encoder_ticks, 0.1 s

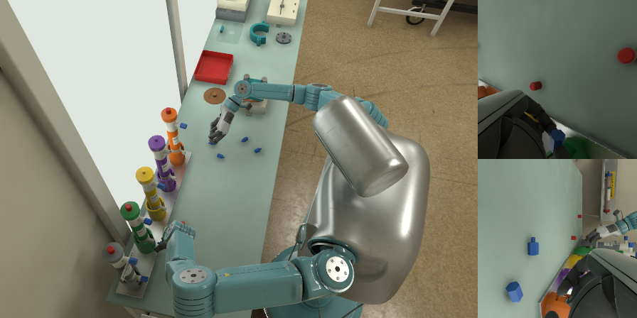R joints 50 44 -42 74 105 -59 -124, 601 -248 61, 64 23 -73, -33 94 1, 14, tips 17 27 106, 17 67 108, 7 43 74. L joints 114 36 -138 101 57 -28 -23, 572 227 59, 60 39 -70, 2 86 50, 3, tips 19 -34 106, 19 -59 108, 6 -45 62. Torso joints 258. Base. Camera 194 563 1254, 18 -52 -83, -93 -36 3
2618,2551,1576,2886,3242,1377,635,14,17,27,106,17,67,108,7,43,74,3341,2454,473,3199,2698,1730,1792,3,19,-34,106,19,-59,108,6,-45,62,258,0,0,2048

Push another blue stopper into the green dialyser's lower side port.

2604,2515,1587,2811,3261,1353,523,14,17,27,106,17,67,108,7,43,74,3341,2454,473,3199,2697,1729,1793,0,19,-40,103,20,-50,103,6,-45,62,258,0,0,2048
